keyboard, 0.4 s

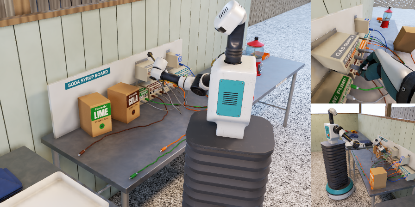R 7 847 2094, -43 82 37, 64 0 76, 0, tips 15 36 124, 18 54 126, 6 44 71, -10 40 63, -21 39 57. Base. Camera 1053, 0 44 90, 100 -1 0

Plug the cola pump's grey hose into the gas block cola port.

> a3 r1 w1 middle 0 0 -4 ring 0 1 -4 little 0 1 -3
